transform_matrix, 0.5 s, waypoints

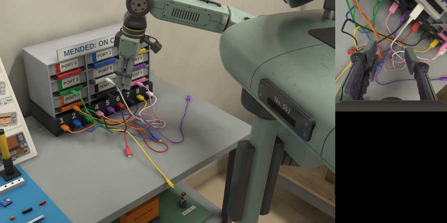R 688 229 178, 13 14 -98, 86 -50 4, 46. Base. Camera -392 490 737, 80 -29 -52, -33 -94 2
matrix: 0.488 0.864 0.128 0.688 0.854 -0.502 0.137 0.229 0.182 0.042 -0.982 0.178; gripper: 0.046
base: 0.000 0.000 0.000

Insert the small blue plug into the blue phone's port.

matrix: -0.342 0.937 -0.068 0.667 0.921 0.349 0.170 0.208 0.183 -0.005 -0.983 0.153
